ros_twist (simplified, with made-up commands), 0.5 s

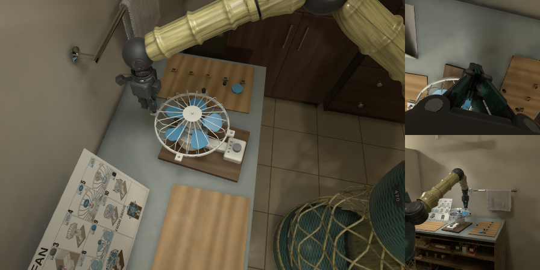R 960 -213 183, 1 0 -100, -13 -99 0, 0. Base. Camera 721 311 939, 5 -50 -86, -99 -16 4

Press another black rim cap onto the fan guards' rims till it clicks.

twist: {linear: {x: 0.000, y: -0.001, z: -0.025}, angular: {x: 0.00, y: 0.00, z: 0.00}}
gripper: {position: 0.000}
cmd_vel: {linear: {x: 0.000, y: 0.000}, angular: {z: 0.000}}
